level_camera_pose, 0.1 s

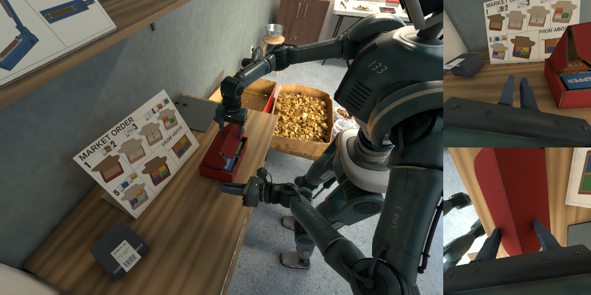R 33 594 620, 0 100 0, -94 0 35, 63. L 11 637 394, -92 25 29, 37 38 85, 12. Base. Camera 752, 0 74 67, 100 1 0
R508649405500600500406500535063 L503659349408525529537538585012 B500500500

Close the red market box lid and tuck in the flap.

R508649405500600500406500535062 L493659336407528525537558572012
